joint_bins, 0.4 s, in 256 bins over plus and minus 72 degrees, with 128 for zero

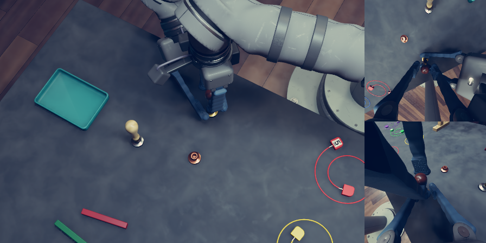R joints 48 15 -53 58 110 -71 -49, 631 26 19, 7 76 -64, 100 -9 0, 23. L joints 67 6 -68 58 99 -115 72, 630 25 81, 0 0 -100, -23 -97 0, 32. Camera 840 388 945, -14 -36 -92, -86 50 -6

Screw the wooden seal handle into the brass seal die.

128 128 128 128 128 128 128 44 130 128 124 127 130 131 209 66
